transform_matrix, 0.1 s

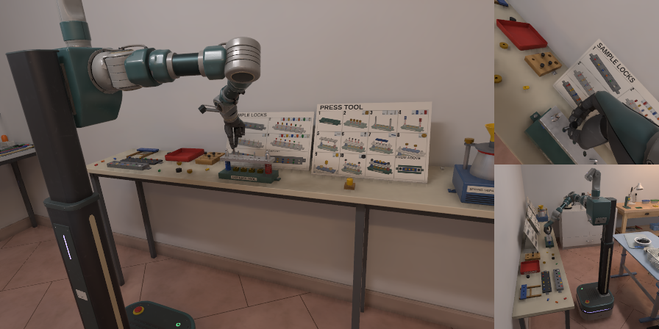R 468 -272 142, 0 -1 -100, 97 25 0, 8, tips 15 33 124, 24 55 126, 6 56 125, -10 42 56, -22 41 51. Base. Camera -623 -864 457, 85 42 -31, 41 -91 -8
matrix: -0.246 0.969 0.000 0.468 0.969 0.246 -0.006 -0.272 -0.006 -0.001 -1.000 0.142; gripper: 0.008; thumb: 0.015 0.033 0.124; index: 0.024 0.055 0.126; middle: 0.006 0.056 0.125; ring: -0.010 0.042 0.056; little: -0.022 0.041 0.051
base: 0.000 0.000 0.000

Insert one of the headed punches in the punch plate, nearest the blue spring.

matrix: -0.246 0.969 -0.016 0.469 0.969 0.246 0.008 -0.273 0.011 -0.013 -1.000 0.141; gripper: 0.000; thumb: 0.017 0.047 0.120; index: 0.022 0.047 0.123; middle: 0.006 0.051 0.122; little: -0.021 0.041 0.051
